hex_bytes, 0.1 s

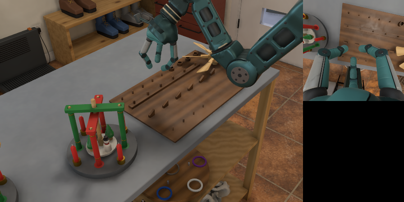R -8 505 867, -19 98 8, 89 13 44, 33, tips 0 -25 152, 21 12 152, -21 12 152. Base. Camera 690, -3 60 80, 100 5 0

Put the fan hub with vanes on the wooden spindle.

8859058327E781A8CDC75800800800800800800800800800800800800
